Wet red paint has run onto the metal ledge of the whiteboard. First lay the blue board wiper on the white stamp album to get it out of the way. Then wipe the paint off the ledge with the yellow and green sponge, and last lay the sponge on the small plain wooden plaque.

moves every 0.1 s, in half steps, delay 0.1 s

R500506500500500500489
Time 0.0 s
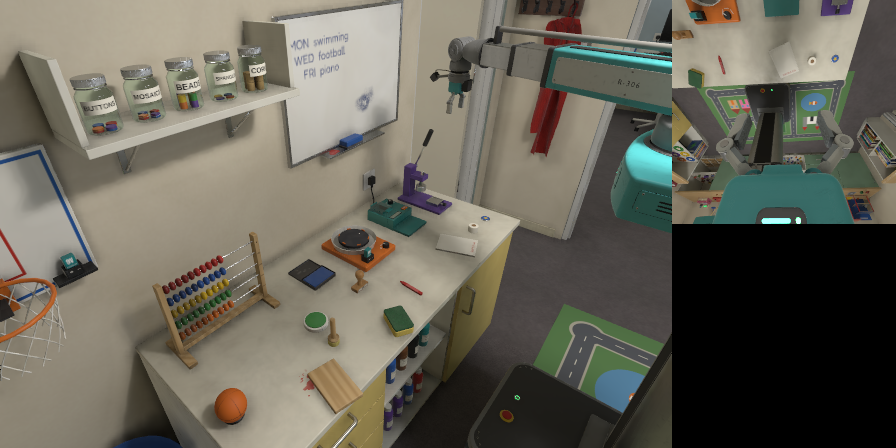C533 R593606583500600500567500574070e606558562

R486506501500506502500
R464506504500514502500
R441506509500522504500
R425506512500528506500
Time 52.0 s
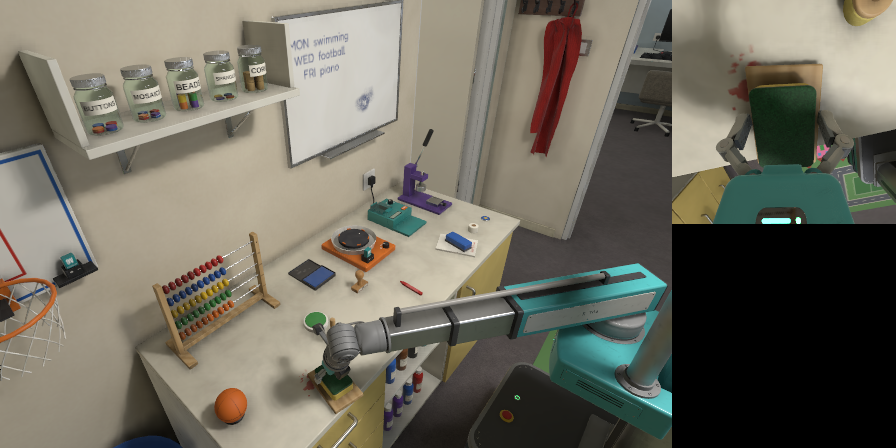C533 R485729416480594528581500558070e519684408

hold
hold
R500500500e500494500
R500486500e500480500
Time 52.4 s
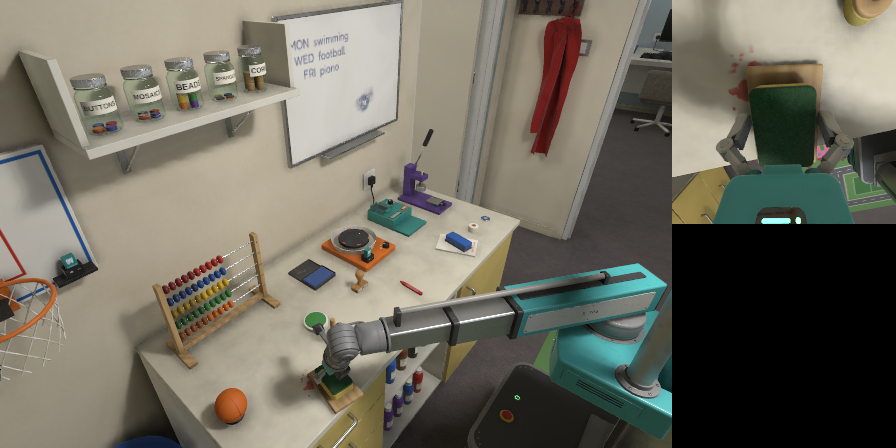C533 R485729416480594528581500558070e519684408

R500468500e500466500
R500454500e502456498
R500448500e504456496
R500450500e502456496
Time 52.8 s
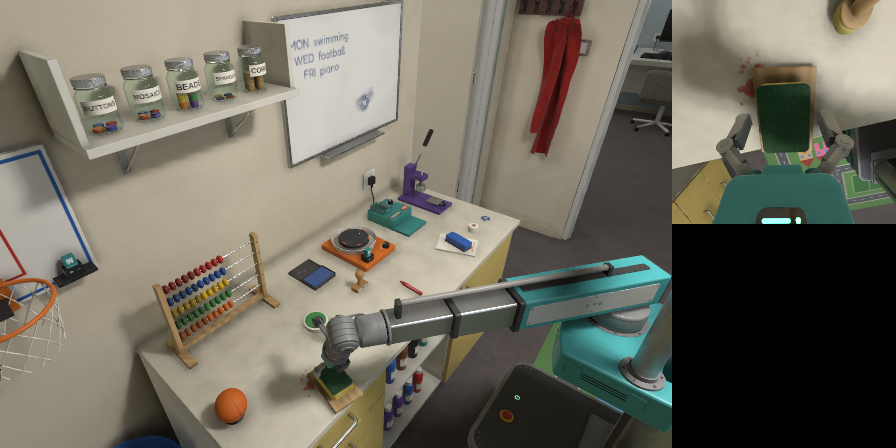C533 R485721416480594528581500558070e519677407

R500450500e502456498
R500454500e500456500
R500464500e498458504
R500482500e498476504
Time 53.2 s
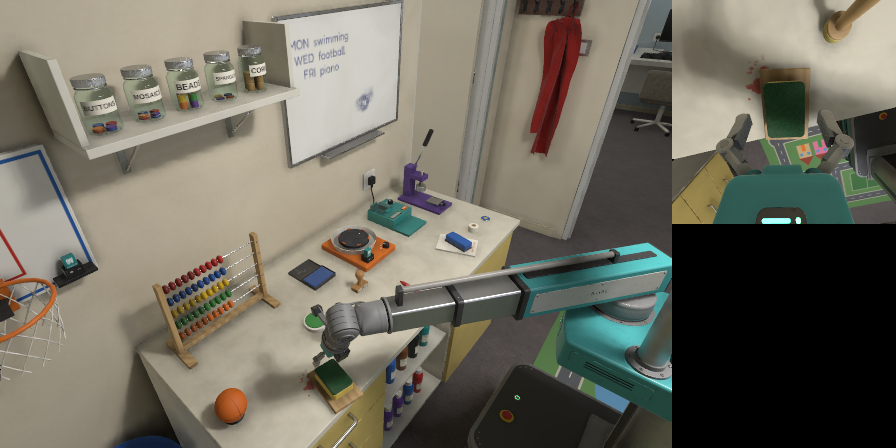C533 R485711416480594529581500558070e519667407

hold
hold
hold
hold
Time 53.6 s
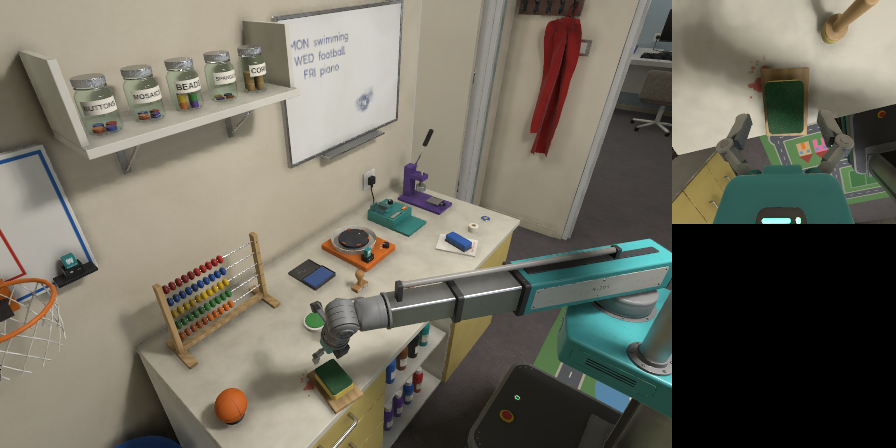C533 R485709416480594528581500558070e518664407

hold
hold
hold
hold
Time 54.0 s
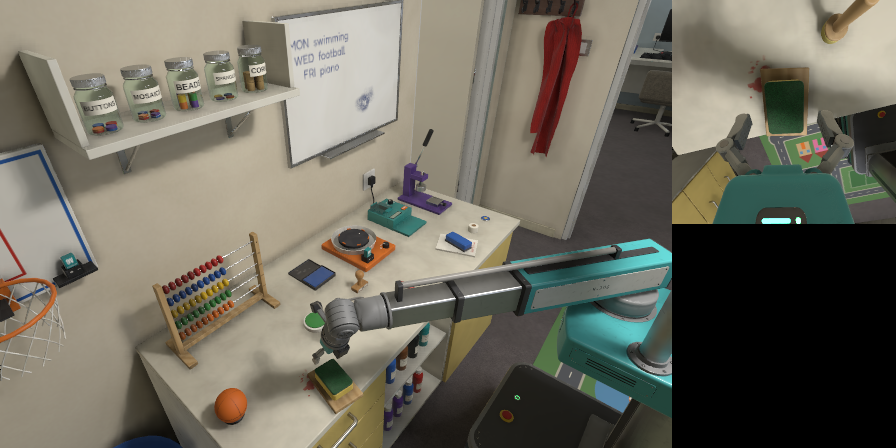C533 R485709416480594528581500558070e518664407

hold
hold
hold
hold
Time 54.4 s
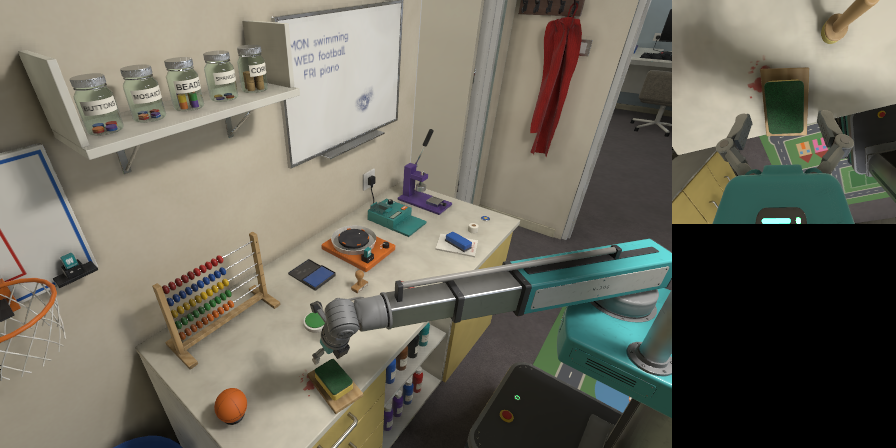C533 R485709416480594528581500558070e518664407

hold
hold
hold
hold
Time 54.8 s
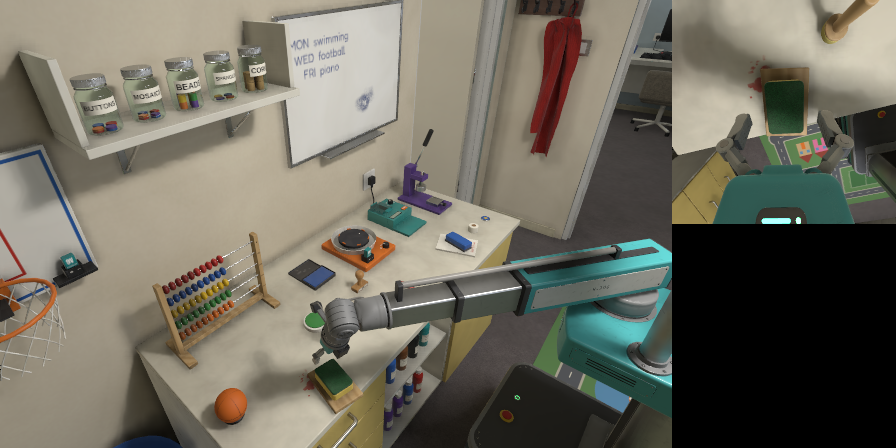C533 R485709416480594528581500558070e518664407

done
